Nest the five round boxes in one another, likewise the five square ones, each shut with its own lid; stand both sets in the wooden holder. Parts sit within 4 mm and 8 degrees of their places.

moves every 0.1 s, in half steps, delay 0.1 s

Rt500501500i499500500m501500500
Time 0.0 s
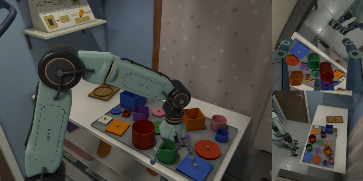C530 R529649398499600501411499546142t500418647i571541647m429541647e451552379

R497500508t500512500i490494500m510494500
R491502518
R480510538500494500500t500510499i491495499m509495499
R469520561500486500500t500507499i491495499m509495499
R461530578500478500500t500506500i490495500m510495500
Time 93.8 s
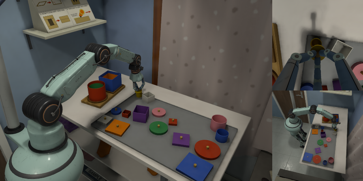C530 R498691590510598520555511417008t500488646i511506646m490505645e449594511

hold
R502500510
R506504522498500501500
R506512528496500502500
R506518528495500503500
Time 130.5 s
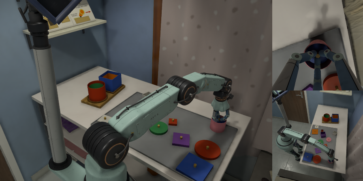C530 R616694505514599509506509401008t500489646i511506646m489506645e543609445

hold
R500498500
R500494500
R495496498
R491498495
R494498496
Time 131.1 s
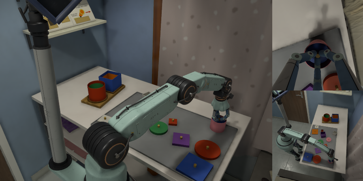C530 R615694505514599509506509401008t500489646i511506646m489506645e543608445

hold
hold
hold
R501502497
hold
R501504497
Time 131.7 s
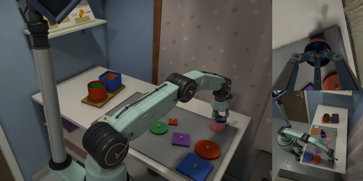C530 R615694504514599509506509401008t500489646i511506646m489505645e542606444

R499504498i485492491
R500504500
hold
hold
Rt500508495i488494493m511495494
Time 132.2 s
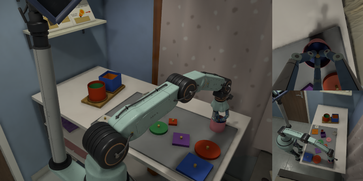C530 R615694504514599509506509401008t500488646i511506646m489505645e542606444

Rt500503499i496498498m504498498
Rt500499500i501501500m499501500
Rt500498500i502501500m498501500
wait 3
R500498500
R500494500m498501501
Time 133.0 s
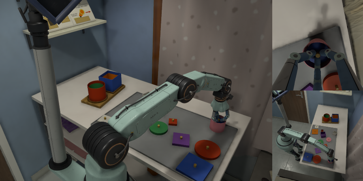C530 R615694504513599509506509401012t500486646i513508646m489506645e542606444

R500490500m498501501
R500488500t500499500i501501500m497502501
R500490500t500498500m498501500
R500494500t500497500i502501500m499501500
R500496500m499501500
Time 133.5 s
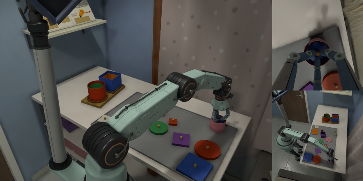C530 R615692504514599509506509401016t500485646i514508646m486507646e542605444

Rt500498501m499501501
Rm499501501
hold
R500498500
R500486500
R496476502
R478474510
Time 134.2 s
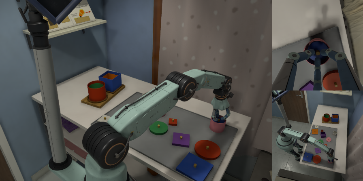C530 R615690504514599509506509401019t500482647i515509646m485509647e542604444

R455476521
R429480533500498500500
R411488541500496500500t500501500m501500500
R403494543502492499500t500505498i496498498m505497498
R398498546502490499500t500501500i501500500m501500500
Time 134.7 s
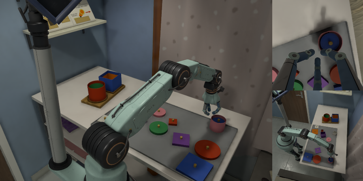C530 R603685509514599510507509401019t500482647i515509646m485509647e534591447

R398504546502488499500i500500501
R400508547502488499500
R400512547502488499500
R400518547502486499500
R401524544502486499500
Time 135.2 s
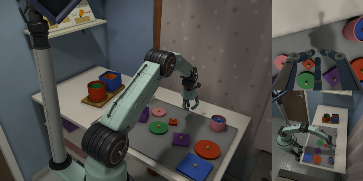C530 R575686522514598513517510402017t500484647i515508647m486508646e520581453

R404524545504488498500
R404526545504488498500
R404530545502490499500
R409528542502492499500
R417524541
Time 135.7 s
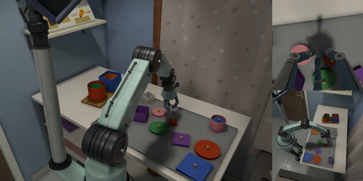C530 R546693535515598517529512405017t500483647i515508647m486508646e508581460

R438516529500498500500
R462508518
R484504508
hold
hold
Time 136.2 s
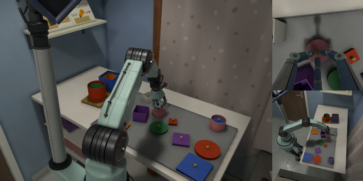C530 R531697542515597517532512406017t500483647i515508647m486508646e501584464

hold
R502510499
R501520497
R501526497
R502526499
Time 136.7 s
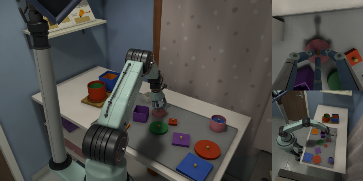C530 R532700542515597517532512406017t500483647i515508647m486508646e501585465

R500524500
R500518500
R500508500
R500506500
Rm497501502
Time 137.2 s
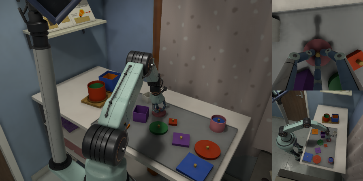C530 R532704542515597517532512406015t500483647i515508647m488507645e502588466

Rm496502503
Rt500501500i499499500
Rt500505500i495497500m500499502
Rm501499502
Rt500503500i497499500m501499502
Rt500500499i499500499m502499501
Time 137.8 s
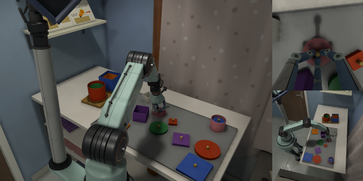C530 R532704542515597517532512406011t500485647i513507647m490506645e502588466

Rt500505498i494497497m501499500
Rt500510495i487493493m506496496
Rt500515493i481490489m510494493
Rt500515492i481488488m512493491
Ri483488489
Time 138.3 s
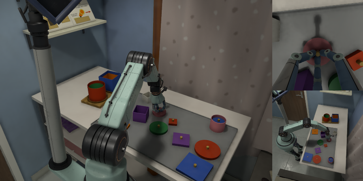C530 R532704542515597517532512406007t500487647i511508647m493504645e502589466

Rt500514493i484487489
Rm512494492
hold
hold
R500494500
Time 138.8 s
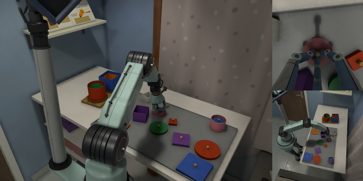C530 R532704542515597517532512406007t500487647i511508647m493503644e502589466

R502482499
R518466492t500512494i487487491m510496494
R542458476t500510495i490488493m508498496
R565458465
R584458458
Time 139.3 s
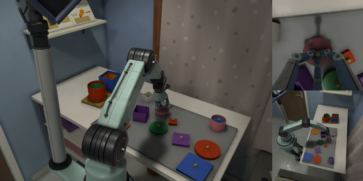C530 R538697539515597517532512406007t500487647i512507647m493504644e503584463

R592462455i488488492
R592468455
R594472456
R596476455
R598480454
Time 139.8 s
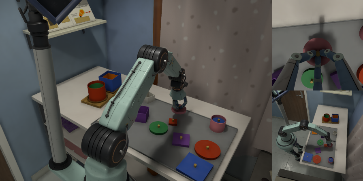C530 R563688527514597518532512406007t500487647i512507647m493504645e514578454

R598482454
R599486456499500498500
R599490456
R599492456
R599494456
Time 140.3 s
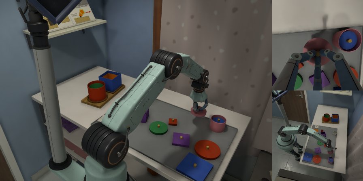C530 R590684514515597518532512406007t500487647i512507647m493504645e527581447

R597498457
R590500460
R570500470
R545502479
R524502489
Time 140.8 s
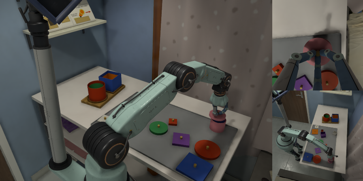C530 R613683504514597518532512406007t500487647i512507647m493504645e539592441

R509500496
Rt500511495i488487492m507497497
hold
hold
R498506501501500497500
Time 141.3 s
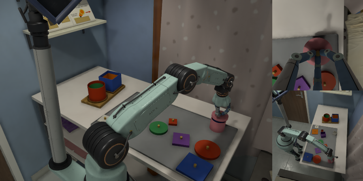C530 R615683503515597518532512406007t500487647i513507647m493504645e541594441

R496514500500500496500
R494518501500500496500
R496520500
R500522500
R500524500
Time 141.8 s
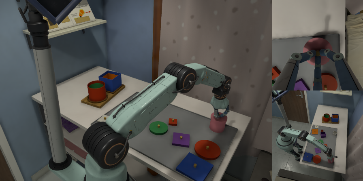C530 R614687503517597518532512406007t500487647i513507647m494504645e540593441

R500522500
R500520500t501512494i485486490m507496495
R500516500t501513493i485486489m509495494
Rt501514493i483485488m510494493
Rt501514493
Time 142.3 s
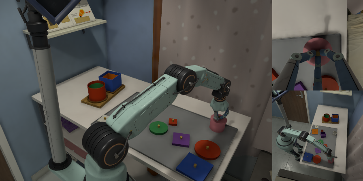C530 R614690503518597518532512406007t500487647i513506647m494504644e541595442

Rt501514493
Rt501514493
R500508500
R500500500t501513493i483487489m509495494
R500496500t500506497i492493495m504498497
Rt500499500i501500500m499500500
Rt500498500i502501500m498501500
Rt500496500i504502500m497502500
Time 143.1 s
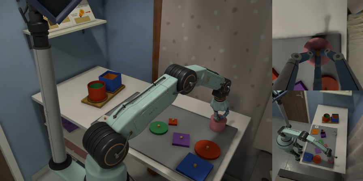C530 R614690503518597518532512406009t500486647i514507648m493504644e541595441

Rm497502500
hold
Ri500500499m496502501
Rm495502502
hold
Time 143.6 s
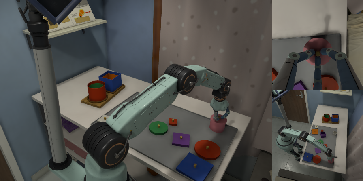C530 R614690503518597518532512406017t500482647i517509647m489507645e541595442

Ri499500500m496502502
Rm496502502
Rm495502502
Rm494503502
R501500502
R503500505499500503500m494503502
R505502506500500504500
R505508506500500504500m495502502
hold
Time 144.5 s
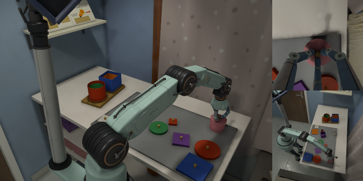C530 R614689504516597518532512406019t500482647i516509647m485509646e541597442

hold
R502508504
Rt500506500i495498500m501499502
Rm502498501
Rt500506500i495498500m502498501
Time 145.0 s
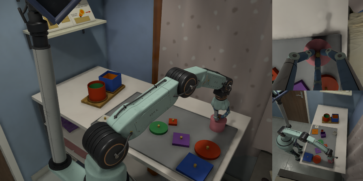C530 R614690504515597517532512406018t500484647i515508647m485509646e542599442

Ri499500500m502498501
Rt500500499i500500499m500500501
Rt500505497i493495496m503498499
R503506501t500510494i486492492m508495495
Rt500515493i481489489m513493492
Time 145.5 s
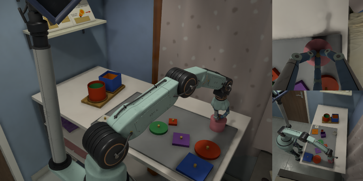C530 R614690504515597517532512406010t500488646i513507647m490506645e542599442

Rt500514493
Ri483490490
Rm512493493
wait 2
R502496499
R503490501
R501484502t500511495i485491492m510494495
R500484500t500508496i488492493m508496495
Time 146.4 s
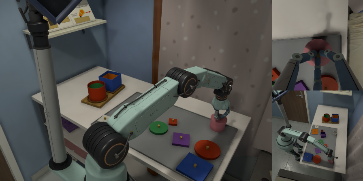C530 R615689505515597517532512406008t500489646i511507647m490506645e542599442

R500490500
R500496500t500509495i487491492m510495494
Rt500511494i486490491m511494493
Rt500512494i484489490m513493493
Rm513493492
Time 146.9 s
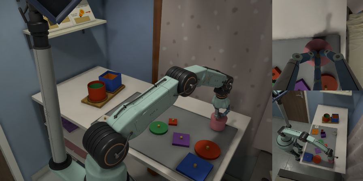C530 R615687505515597518532512406008t500489646i511507647m490506645e541597442

R496494500i484489489
R487484501
R465472510
R440466517
R417464521500494500500
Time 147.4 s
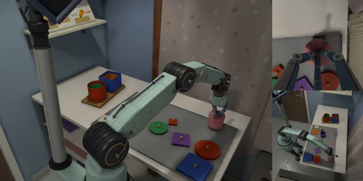C530 R611684505515597518532512406008t500489646i511507646m490506645e539593442

R407464523498484501500
R403464523498476501500
R405470523499470503500
R409472523501468502500
R413476521500468500500
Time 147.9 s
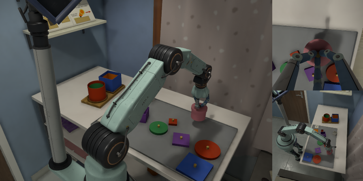C530 R584674512511597520550512414008t500489646i511507646m490506645e526574443

R416478519498466501500
R419480520498466501500
R423480520500466500500
R423482519500466500500
R423484519499468503500
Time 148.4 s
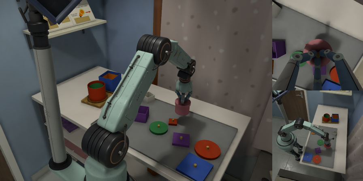C530 R561668518505597522574511434008t500489646i511507646m490506645e515565442

R417484521499466503500t500513493i485489490m514494492
R415486522500466500500
R411484522500466500500
R405484524500468500500
R404486525498472501500
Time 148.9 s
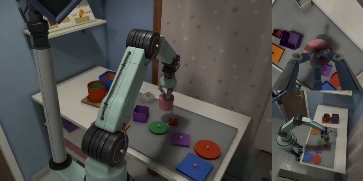C530 R540664523499597523590511458008t500489646i511507646m490506645e505559443

R404486527498478501500
R413488527500486500500
R432490521501492502500
R456494514
R479498507
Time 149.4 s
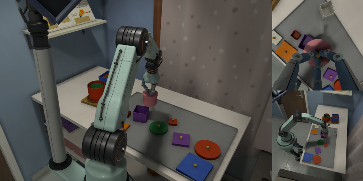C530 R516661530495598521596510475008t500489646i511507646m490506645e495557445

R493500503
hold
hold
hold
hold
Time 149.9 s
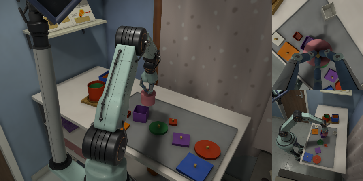C530 R513661531494598521596511475008t500489646i511507646m490506645e494557445

R500498500 B500503500
B500508500
B501513500
R496500502 B501516500
B501520500
B501523500
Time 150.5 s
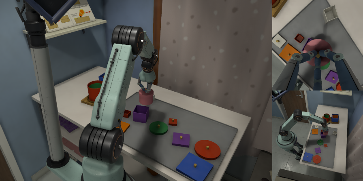C530 R509661534494597521596511475008t500489646i511507646m490506645e490557448

B501526500
B501530500
B501532500
B501534500
B501535500
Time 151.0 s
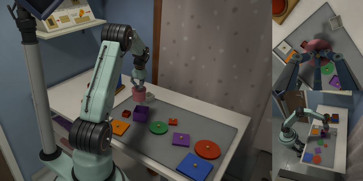C530 R498661544494597521596511475008t500489646i511507646m490506645e479557458

B501537500
B501537500
B501537500
B501537499
B502537499
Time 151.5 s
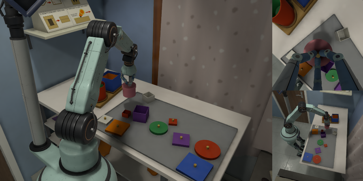C530 R482661557494598521596511475008t500489646i511507646m490506645e463557470

Rt500512494i485488490m515494492 B502535500
B501533500
B501531500
B501528500
B501525500
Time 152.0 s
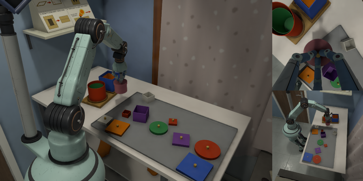C530 R468661569494598521596511475008t500489646i512506647m490506645e448557482

B501522500
B500518500
B500514500
B500510500
B501506500
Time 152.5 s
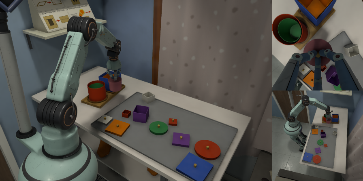C530 R459661576494598521596511475008t500489646i512506647m491506645e440557490

hold
hold
hold
hold
hold
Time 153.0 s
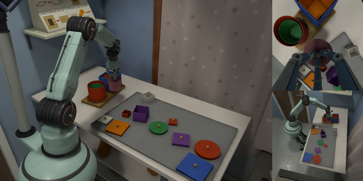C530 R458661577494597521596511475008t500489646i512506647m491506645e439557491

hold
hold
R492490502
R478480506
R455468512500498500500
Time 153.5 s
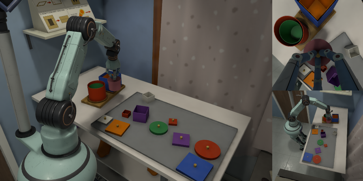C530 R457660577494597521596511475008t500489646i512506647m491506645e438557490

R433464518498496501500
R415472522499496503500
R406488522499494503500
R409498523
R415504522499496503500
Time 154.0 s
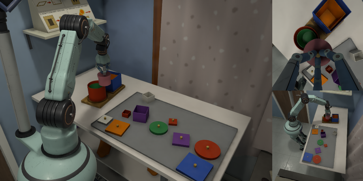C530 R438653582493598520597512478008t500489647i512506647m491506645e430555491

R438506518
R463504511
R485500505
Ri484490490m513493491
hold
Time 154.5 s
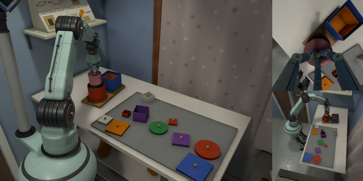C530 R424654586491598520597513480008t500489647i512506647m491506645e425557494

hold
hold
R500508500502498499500
R500518500
R500528500
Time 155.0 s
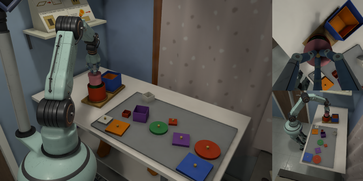C530 R424655586491598520597513481008t500489647i512507647m490506644e425557494

R500538500
R500548500503500501500
R500554500
R500558500500500500500
R500560500
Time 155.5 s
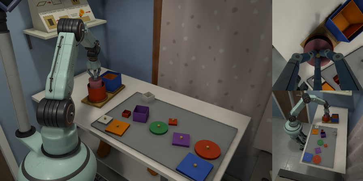C530 R424667586491597521597513481008t500489647i512507647m490506644e425560498

R500558500
R500556500
R500542500
R500528500
R500512500
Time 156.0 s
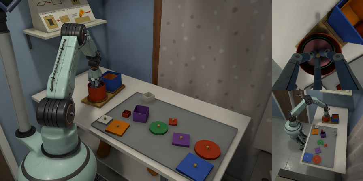C530 R424682586491597521597513481008t500489647i512507647m490506644e426567504

hold
R500500500
R500500500
hold
hold
